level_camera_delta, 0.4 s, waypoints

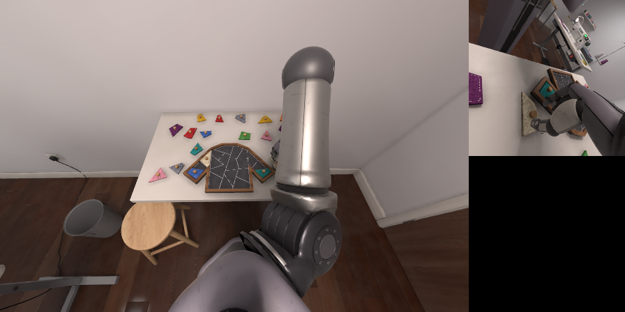R 188 557 367, -1 100 0, -81 -1 -59, 19, tips 13 18 105, 12 61 105, 6 37 62, -8 33 55. Base. Head -40 55. Camera 601, 0 82 57, 100 0 0

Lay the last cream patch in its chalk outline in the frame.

R500517500500500500493t500505500i500495500m500500501r500500500 B500500500 E501500
